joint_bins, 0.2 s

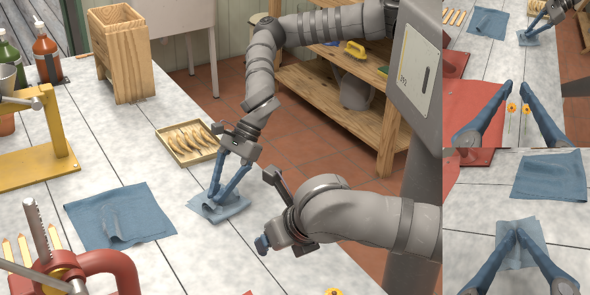R joints 77 26 -95 106 -153 67 36, 576 40 892, 49 37 -79, 60 -80 0, 2. L joints 68 80 -65 104 -88 81 -74, 501 349 1020, 21 -58 -79, -94 -34 0, 18. Camera 640 1046 1701, -7 -83 -55, -99 10 -3

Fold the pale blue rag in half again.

133 129 130 131 133 132 126 38 128 128 128 128 128 128 128 37
